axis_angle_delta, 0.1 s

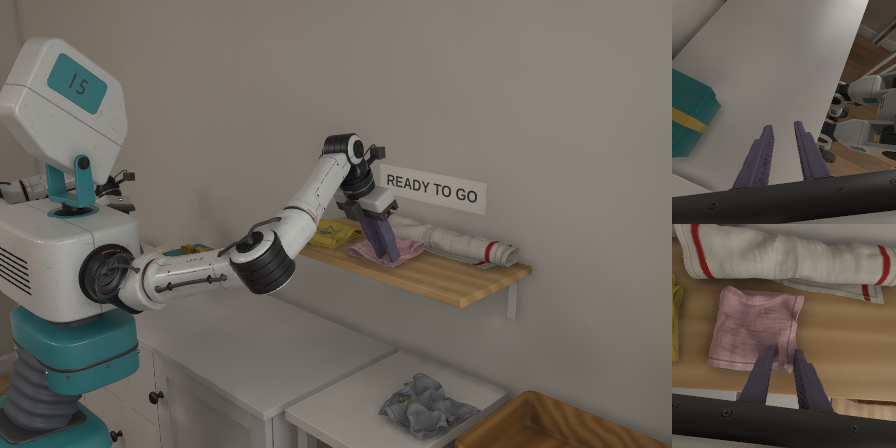R 516 -464 365, 46 -4 -89, -7 -100 1, 28. L 388 357 207, 6 -53 -85, -82 -51 26, 30. Base. Camera -529 -1360 839, 68 68 -29, 71 -71 -1

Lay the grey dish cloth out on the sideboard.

right position: 0.0 0.0 0.4
left position: 0.0 0.0 0.0
base: 0.0 0.0 0.0
